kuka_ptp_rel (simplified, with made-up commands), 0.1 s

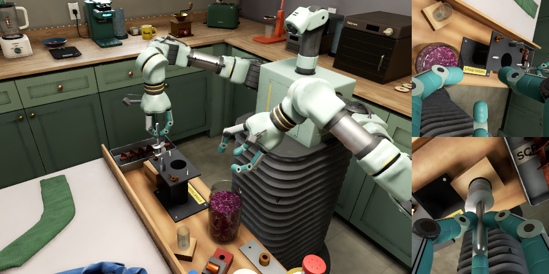R joints 108 34 -90 95 -116 121 -9, 503 -164 189, 0 0 -100, -86 -51 0, 7, tips 0 -12 146, 10 6 146, -10 5 146. L joints 98 58 -60 125 -109 95 4, 449 168 280, 42 -49 -76, 62 -46 64, 45, tips 0 31 147, 26 -15 146, -27 -16 147. Torso joints 278. Base. Camera 841 647 725, -46 -71 -54, -84 54 1

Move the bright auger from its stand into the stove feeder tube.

R: PTP_REL {A1 1.98, A2 -0.51, A3 -0.37, A4 -1.51, A5 0.72, A6 1.43, A7 -1.64}
R: GRIP(0.0)
L: GRIP(46.1)
